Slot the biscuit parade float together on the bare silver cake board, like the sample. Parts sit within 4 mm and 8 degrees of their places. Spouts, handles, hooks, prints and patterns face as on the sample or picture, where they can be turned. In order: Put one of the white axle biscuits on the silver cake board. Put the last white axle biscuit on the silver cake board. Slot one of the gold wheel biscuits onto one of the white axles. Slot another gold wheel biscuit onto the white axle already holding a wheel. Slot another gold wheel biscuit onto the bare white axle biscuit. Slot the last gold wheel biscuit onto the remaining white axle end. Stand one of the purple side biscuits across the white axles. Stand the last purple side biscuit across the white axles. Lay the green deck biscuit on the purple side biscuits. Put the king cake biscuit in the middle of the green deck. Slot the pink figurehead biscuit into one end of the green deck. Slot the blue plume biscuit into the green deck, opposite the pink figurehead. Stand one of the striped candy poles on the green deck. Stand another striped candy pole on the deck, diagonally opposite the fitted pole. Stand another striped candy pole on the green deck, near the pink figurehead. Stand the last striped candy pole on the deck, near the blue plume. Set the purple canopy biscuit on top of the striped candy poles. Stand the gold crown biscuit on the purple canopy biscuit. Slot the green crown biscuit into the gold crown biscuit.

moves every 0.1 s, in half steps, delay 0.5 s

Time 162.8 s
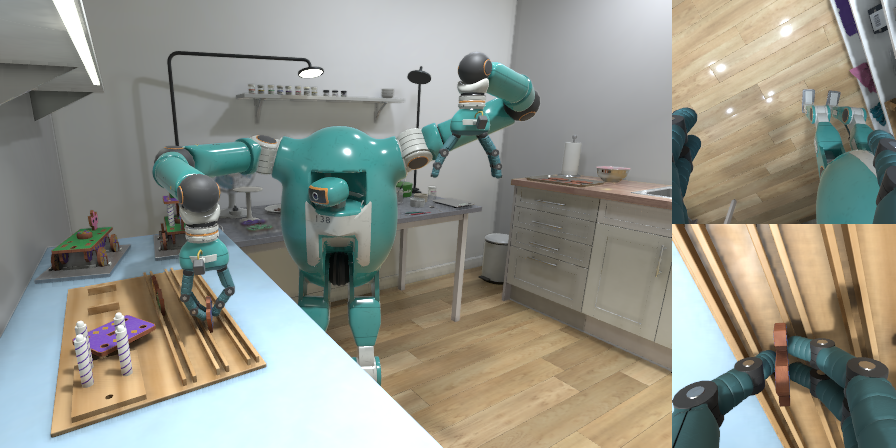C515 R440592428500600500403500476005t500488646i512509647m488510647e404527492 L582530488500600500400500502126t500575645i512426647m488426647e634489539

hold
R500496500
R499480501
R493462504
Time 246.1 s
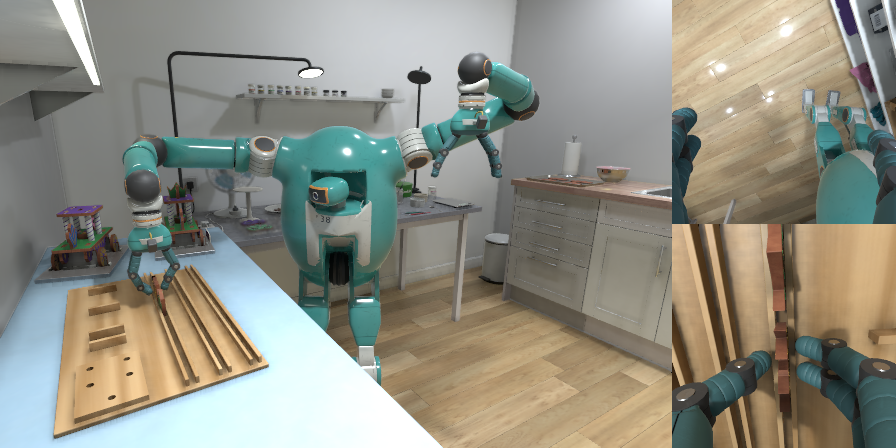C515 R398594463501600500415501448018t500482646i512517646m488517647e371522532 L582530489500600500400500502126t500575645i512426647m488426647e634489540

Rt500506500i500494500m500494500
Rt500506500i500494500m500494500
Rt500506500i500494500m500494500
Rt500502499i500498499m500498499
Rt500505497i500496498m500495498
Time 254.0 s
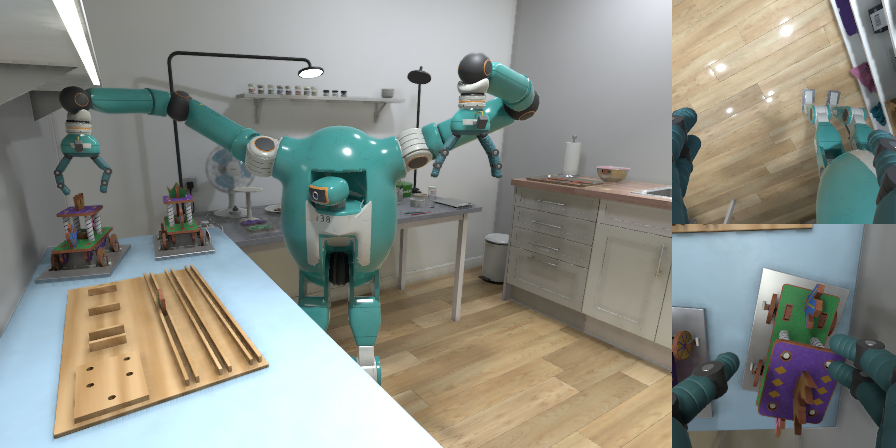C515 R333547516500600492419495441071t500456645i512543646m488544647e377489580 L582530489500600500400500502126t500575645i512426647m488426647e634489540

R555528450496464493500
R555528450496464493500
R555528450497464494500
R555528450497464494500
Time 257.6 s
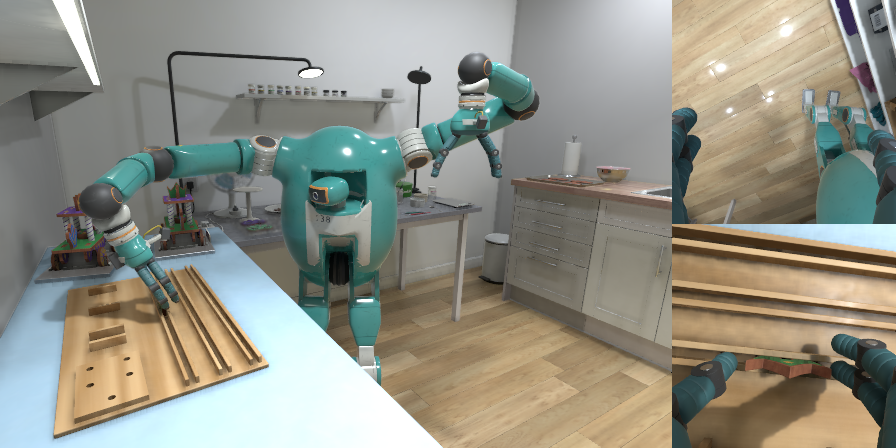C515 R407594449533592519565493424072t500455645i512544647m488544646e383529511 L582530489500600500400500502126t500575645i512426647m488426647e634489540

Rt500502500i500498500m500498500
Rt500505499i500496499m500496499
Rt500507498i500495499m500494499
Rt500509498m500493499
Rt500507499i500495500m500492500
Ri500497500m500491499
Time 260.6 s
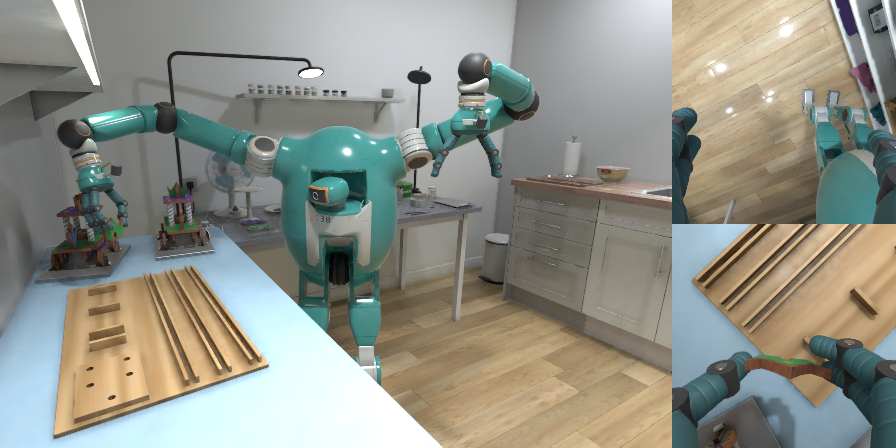C515 R362562490534593486479493403047t500467645i512527646m488536647e370498565 L582530489500600500400500502126t500575645i512426647m488426647e634489540

R441466557501536501500
R440464556500536500500
R440464556500536500500
R441466554501534501500e508498518
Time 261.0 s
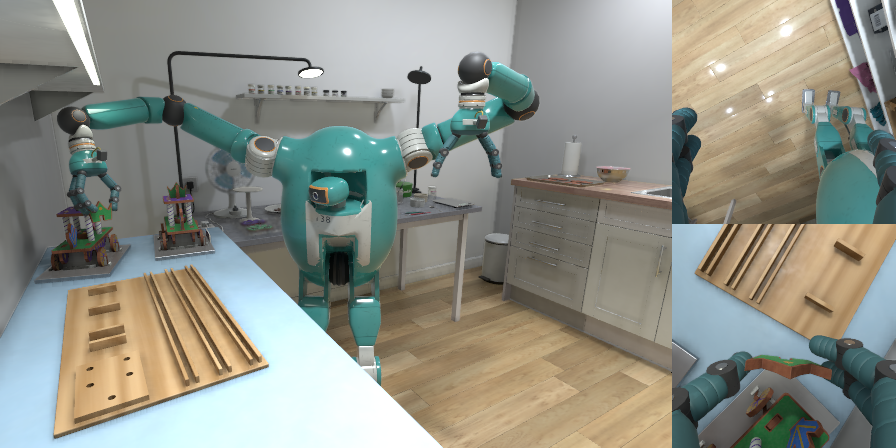C515 R348554502529593476453492412047t500467645i512527646m488536647e374493575 L582530489500600500400500502126t500575645i512426647m488426647e634489540

R440468556501536501500e503506520
R442480553500534500500
R449492548499530501500
R462498535501524501500t500505499m500489498
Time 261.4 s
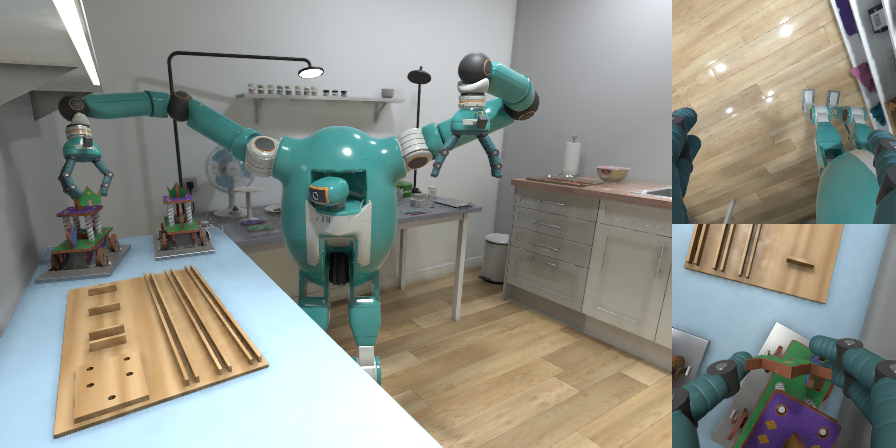C515 R335546514522593469430493429047t500467645i512527646m488536647e377489582 L582530489500600500400500502126t500575645i512426647m488426647e634489540

R474500525501516501500
R488502510501508501500
Rt500506499i500499500
R500500500
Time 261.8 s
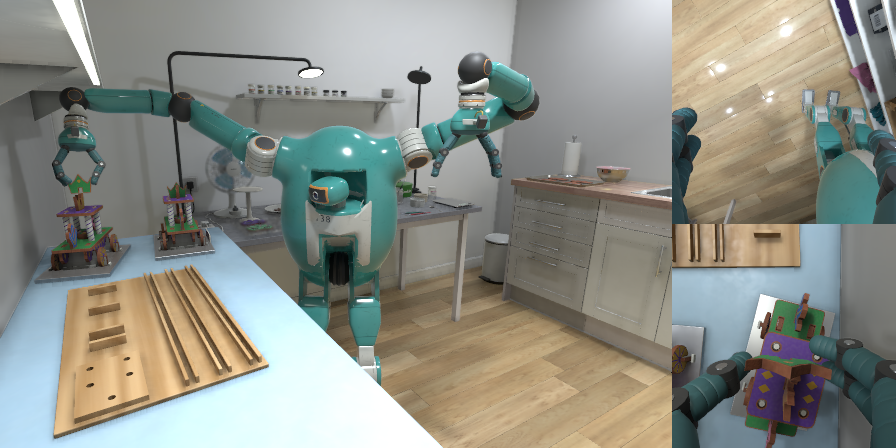C515 R322540526513593465414492449047t500467645i512527646m488536647e378490585 L582530489500600500400500502126t500575645i512426647m488426647e634489540

Rt500507499
R500502500
R500512500499498501500
R500522500
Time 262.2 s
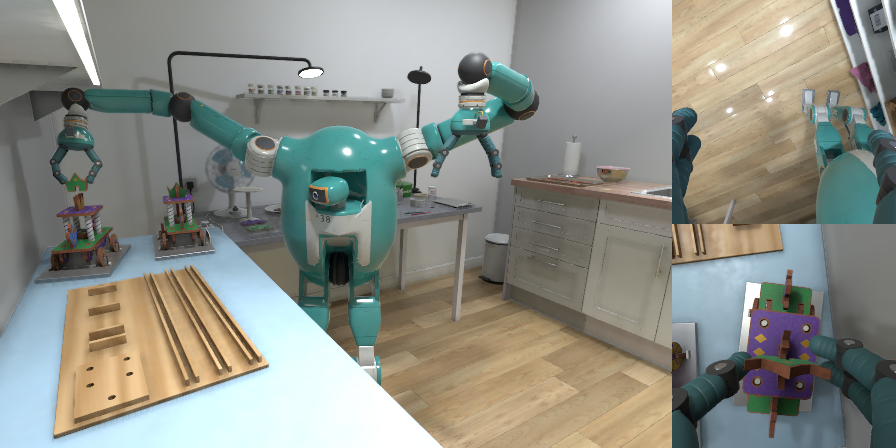C515 R317540530508593464409492458047t500467645i512527646m488535647e378490586 L582530489500600500400500502126t500575645i512426647m488426647e634489540

R500524500
R501522499t500506499m500491499
R500518500i500501500
R500516500
R500518500m500490498
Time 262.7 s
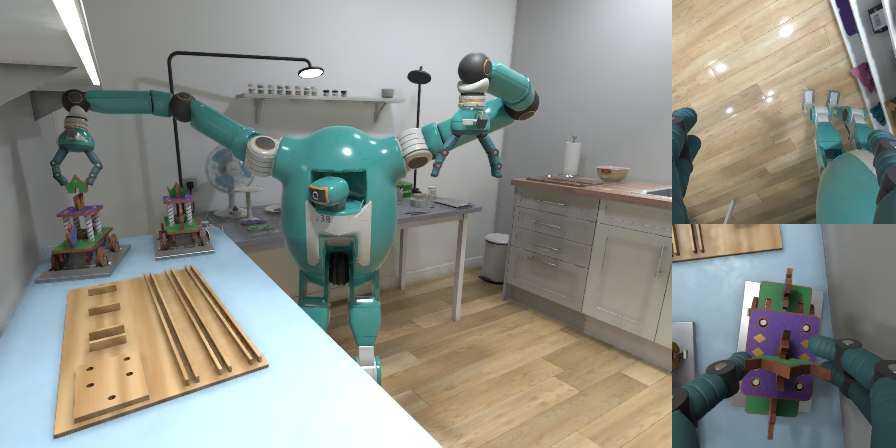C515 R317542531508593464410491458047t500467645i512526646m488535647e378490586 L582530489500600500400500502126t500575645i512426647m488426647e634489540

R500518500
R500520500
R500520500
R500518500t500507499i500499500m500489499
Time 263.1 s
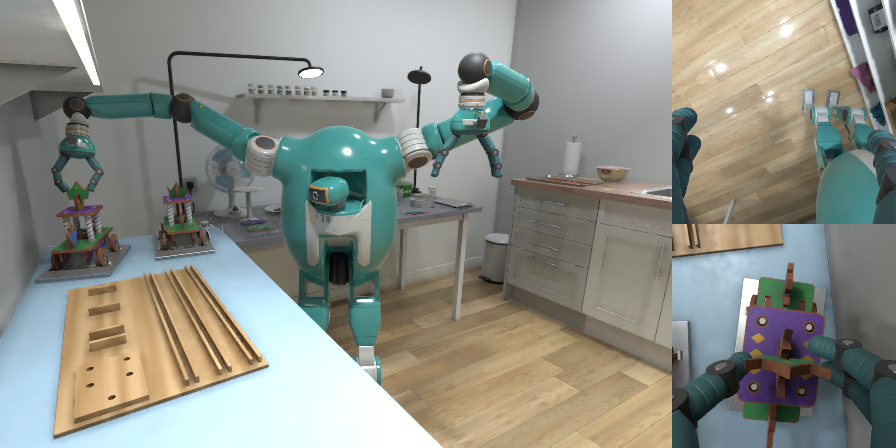C515 R317547530508593464410491458047t500467645i512527646m488536647e378491587 L582530489500600500400500502126t500575645i512426647m488426647e634489540

R500518500
hold
hold
R500500500m500491498
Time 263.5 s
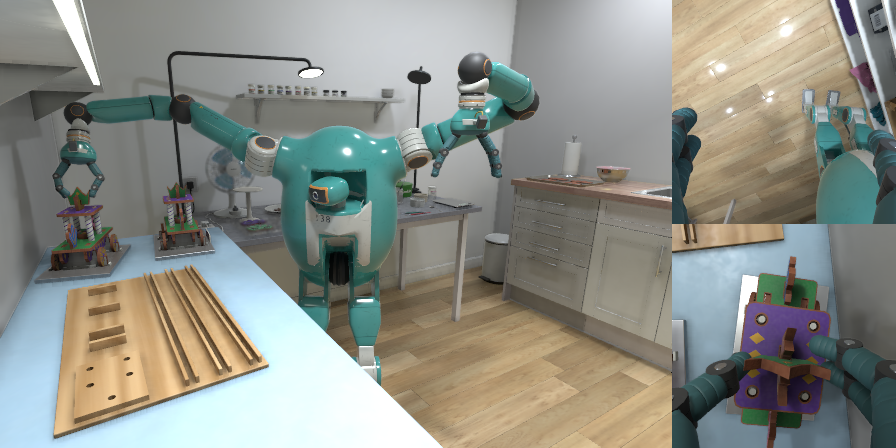C515 R317551531508593464410491458047t500467645i512527646m488535646e377491587 L582530489500600500400500502126t500575645i512426647m488426647e634489540

Rt500506499
Rt500504499i500501500m500493499
Rt500501500i500501500m500498500
Rt500499500m500501500
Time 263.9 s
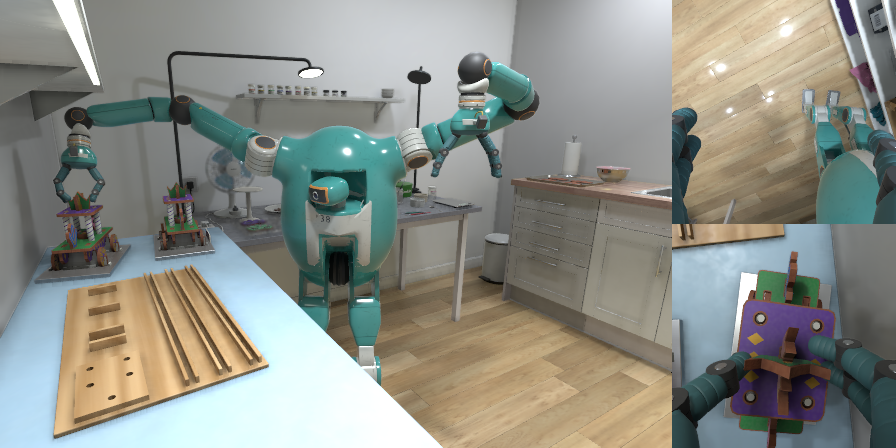C515 R317554530508593464410491458047t500467645i512526646m488535647e377492587 L582530489500600500400500502126t500575645i512426647m488426647e634489540

Rt500498500i500502500m500502500
Rt500497500i500504500m500503500
Rt500496500i500505500m500504500
Rt500492500i500512500m500507500
Rt500494500i500511501m500504500
Rm500501500
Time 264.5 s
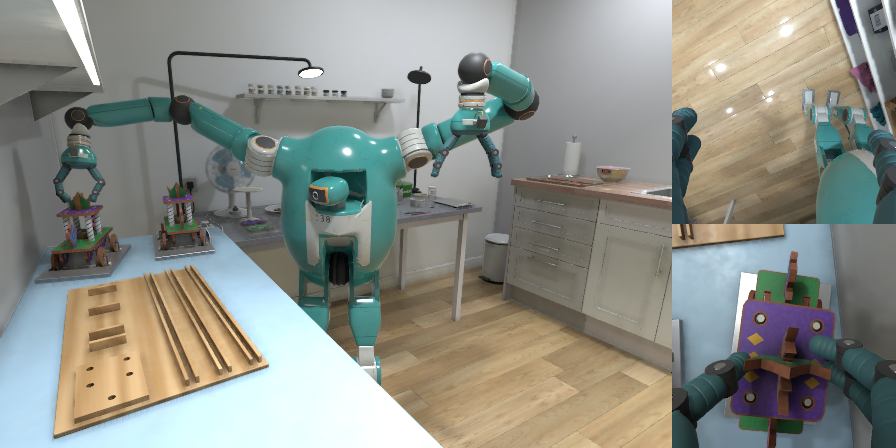C515 R317554530508593464410491458049t500466646i512527646m488537647e377492587 L582530489500600500400500502126t500575645i512426647m488426647e634489540

hold
R500496500i500502500
R500480500
R500464500
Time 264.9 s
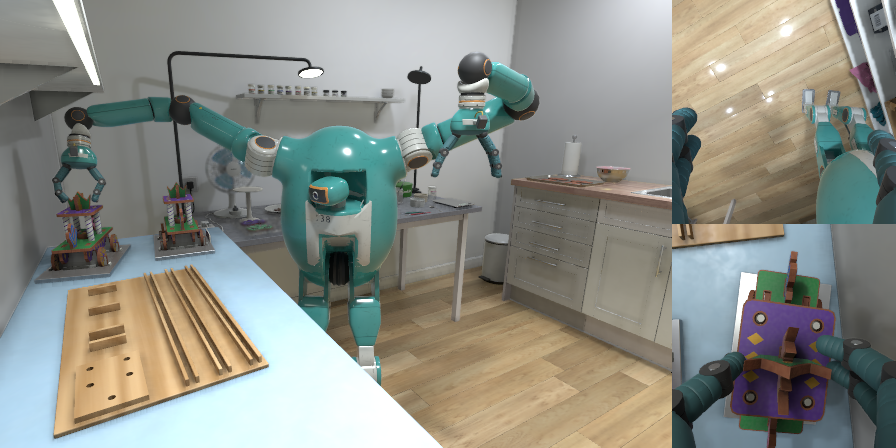C515 R317554530508593464410491458061t500460646i512535646m488542647e377492587 L582530489500600500400500502126t500575645i512426647m488426647e634489540

R500458500
R500460500
R500476500
hold
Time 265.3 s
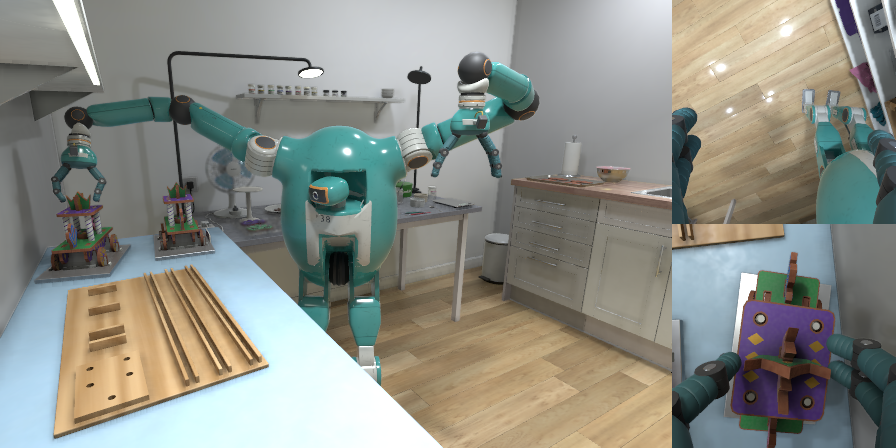C515 R317553530508593464410491458066t500458645i512541647m488542647e377492587 L582530489500600500400500502126t500575645i512426647m488426647e634489540

hold
hold
R518500490t500491500i500509500m500508500
R539500479t500483500i500517500m500516500
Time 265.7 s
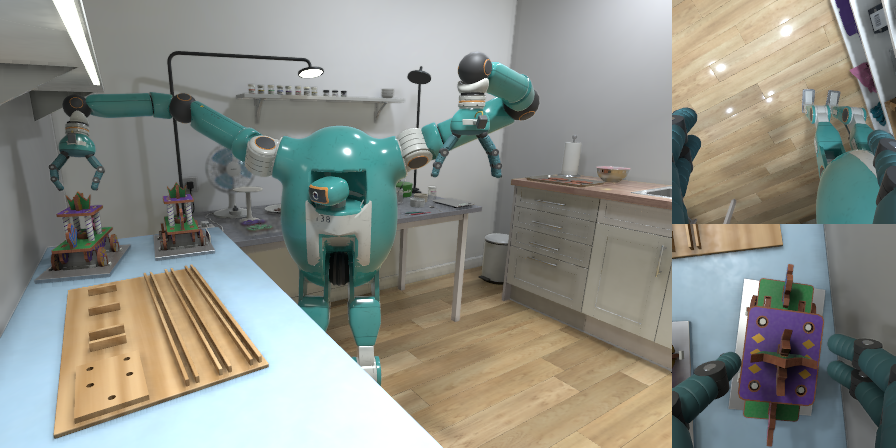C515 R317545530508593464410491458067t500458645i512541647m488542647e378491587 L582530489500600500400500502126t500575645i512426647m488426647e634489540

R557500471
R570500464
R575500461
R576500459e519490523
R576500459e511502524
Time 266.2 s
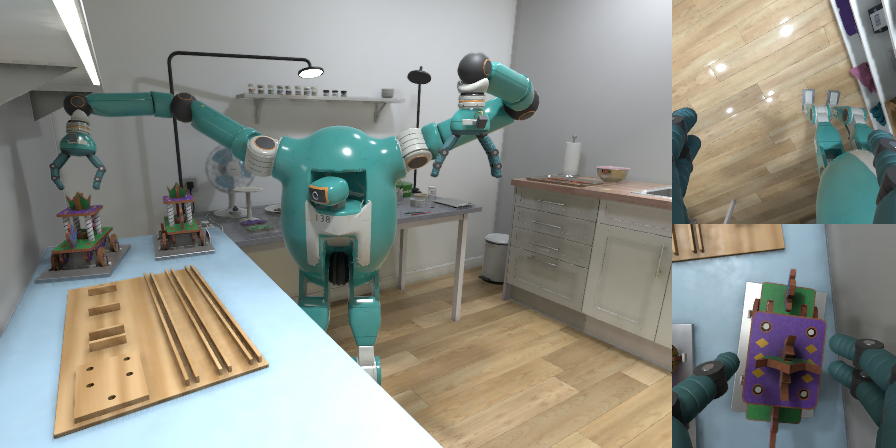C515 R319544529508593464410491458074t500454646i512545647m488545647e378490587 L582530489500600500400500502126t500575645i512426647m488426647e634489540

R575498458e509502517
R574498459
R572500461e506498505
R558500470e497508509
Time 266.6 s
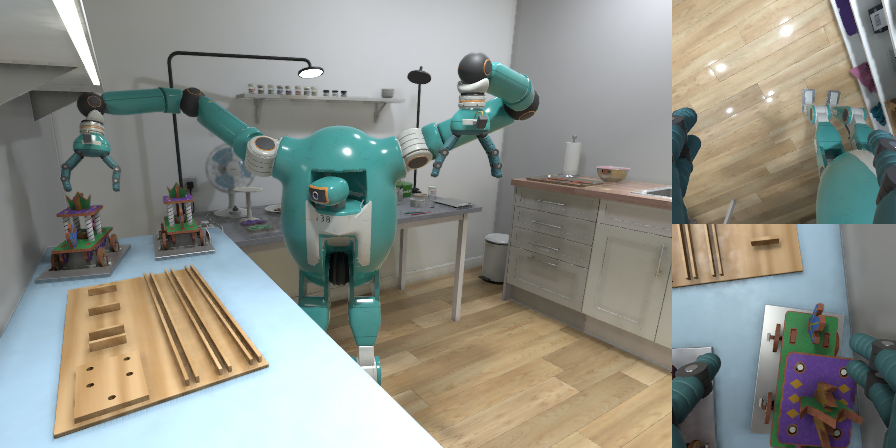C515 R335545521508593464410491458099t500441646i512558647m488557647e383486593 L582530489500600500400500502126t500575645i512426647m488426647e634489540

R539500479e496508504
R518500490
R507500496500498500500
hold
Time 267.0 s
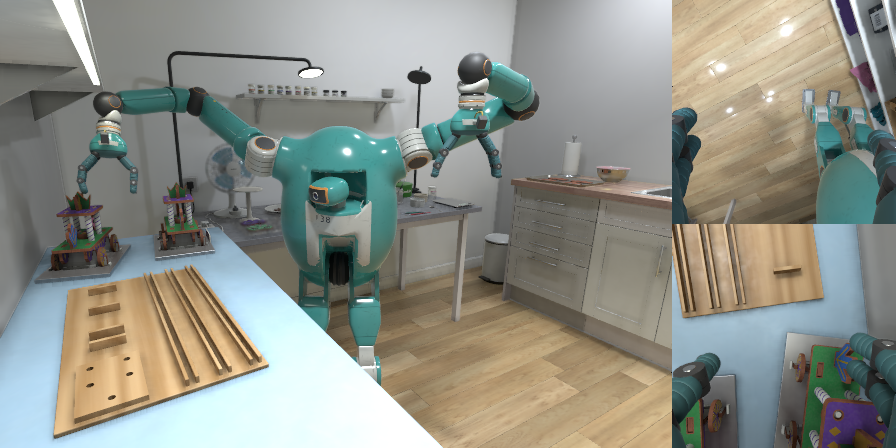C515 R352545512508593464410491458100t500441646i512558647m488558647e386485596 L582530489500600500400500502126t500575645i512426647m488426647e634489540

hold
R499500501
hold
hold
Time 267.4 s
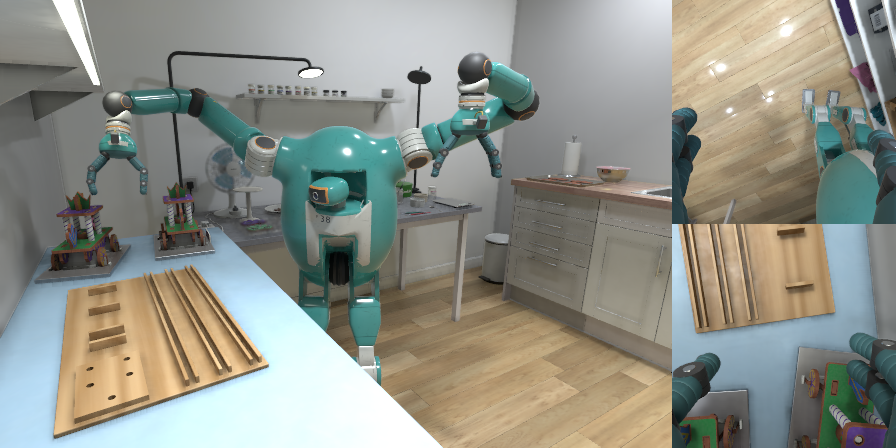C515 R359544508508593464410491458100t500441646i512558647m488558647e385486597 L582530489500600500400500502126t500575645i512426647m488426647e634489540

hold
hold
hold
hold
hold
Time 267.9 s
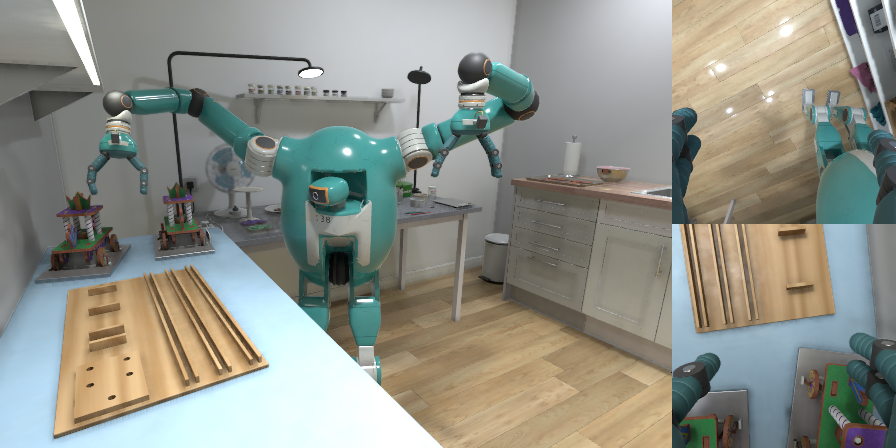C515 R359544508508593464410491457100t500441646i512558647m488558647e385486597 L582530489500600500400500502126t500575645i512426647m488426647e634489540

hold
hold
hold
hold
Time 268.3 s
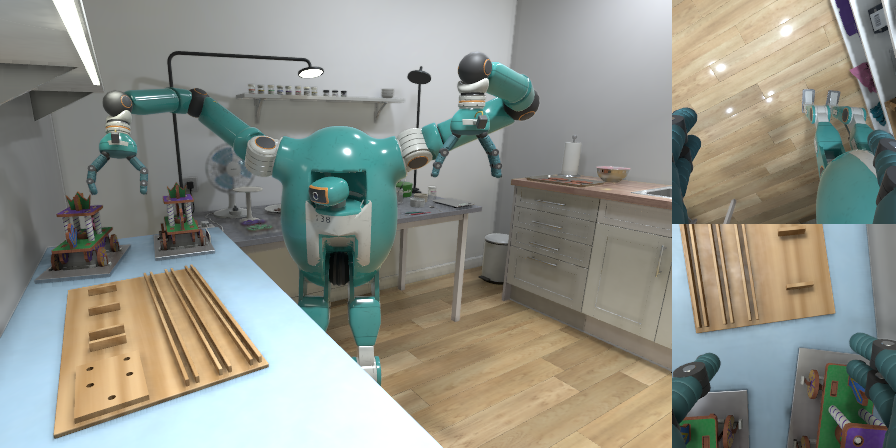C515 R359544508508593464410491457100t500441646i512558647m488558647e385486597 L582530489500600500400500502126t500575645i512426647m488426647e634489540

hold
hold
hold
hold
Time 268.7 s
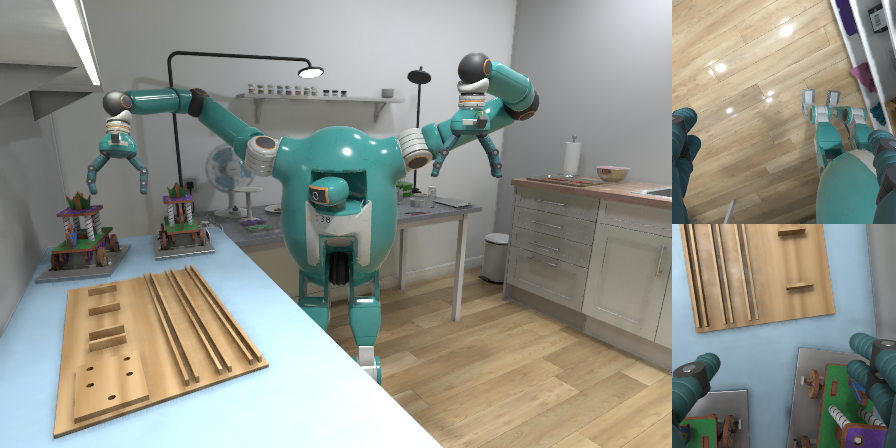C515 R359544508508593464410491457100t500441646i512558647m488558647e385486597 L582530489500600500400500502126t500575645i512426647m488426647e634489540

done
